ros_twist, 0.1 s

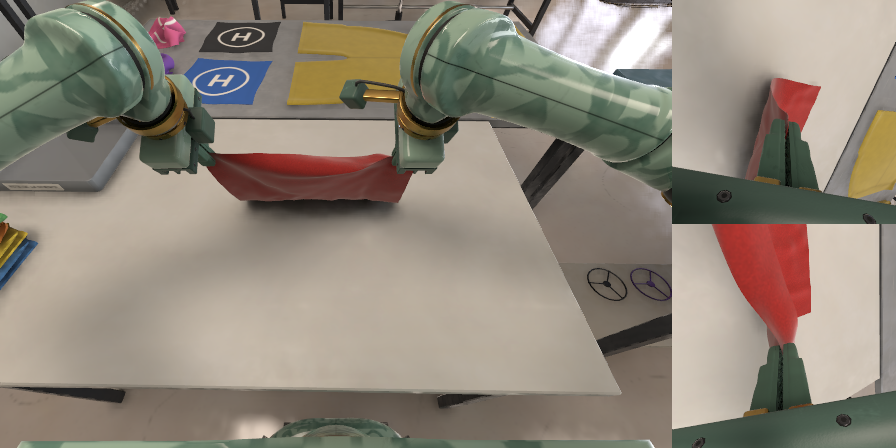R 514 -101 207, 44 1 -90, 90 0 44, 2. L 513 203 208, 44 1 -90, 90 2 44, 2. Base. Head 0 54. Camera 159 0 516, 59 0 -81, 0 -100 0

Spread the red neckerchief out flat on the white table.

right_twist: {linear: {x: -0.022, y: 0.000, z: -0.018}, angular: {x: 0.00, y: 0.00, z: 0.00}}
right_gripper: {position: 0.001}
left_twist: {linear: {x: -0.024, y: 0.001, z: -0.026}, angular: {x: 0.00, y: 0.00, z: 0.00}}
left_gripper: {position: 0.001}
cmd_vel: {linear: {x: 0.000, y: 0.000}, angular: {z: 0.00}}
head: {pan: 0.00, tilt: 0.00}
